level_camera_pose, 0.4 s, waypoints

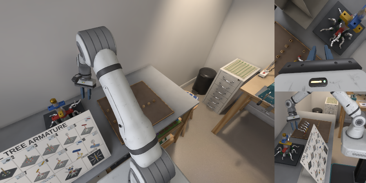R -314 610 540, -12 93 -34, -98 -6 19, 28. Base. Camera 781, 0 72 69, 100 0 0
R422653385488593466402494519028 B500500500

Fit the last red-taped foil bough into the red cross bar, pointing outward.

R444664390510592463404499471028
